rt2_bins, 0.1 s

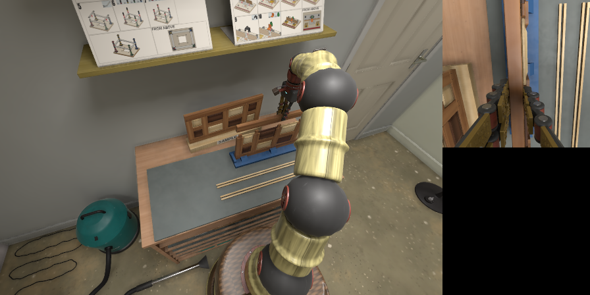R 606 -394 285, 2 -1 -100, -100 4 -2, 18. Camera 48 160 947, 57 -22 -79, -36 -93 0

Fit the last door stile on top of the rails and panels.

0 125 128 128 128 128 128 255
